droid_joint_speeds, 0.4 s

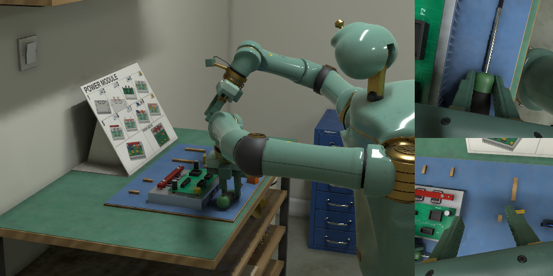R joints 134 83 -95 115 -122 94 1, 546 -411 183, 54 4 -84, 7 -100 -1, 60. L joints 110 -11 -95 72 -104 84 -50, 479 -182 26, -9 -27 -96, -96 28 1, 26. Torso joints 162. Camera 491 1568 702, 3 -96 -29, -100 -3 1

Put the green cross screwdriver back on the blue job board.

[-0.01, 0.02, -0.01, 0.01, -0.04, 0.00, 0.01, 0.40, 0.00, -0.01, 0.00, -0.01, 0.00, 0.00, 0.00, 0.58, 0.000]
